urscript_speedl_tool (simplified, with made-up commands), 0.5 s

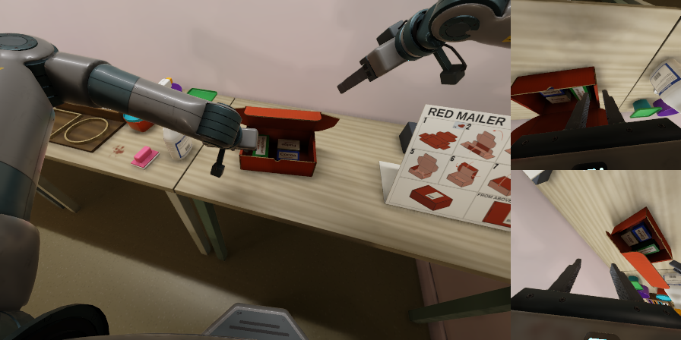R 258 257 523, -11 73 67, -86 28 -44, 71. L -50 452 479, 7 79 61, -99 0 12, 32. Base. Camera 1350, 0 76 65, 100 0 0

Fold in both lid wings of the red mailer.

right: speedl(in_tool([0.001, -0.001, 0.001, 0.00, 0.00, 0.00]), a=5)
right: rq_move(113)
left: speedl(in_tool([-0.032, 0.062, -0.045, 0.19, -0.06, 0.38]), a=5)
left: rq_move(163)
set_base([0.000, 0.000, 0.000])
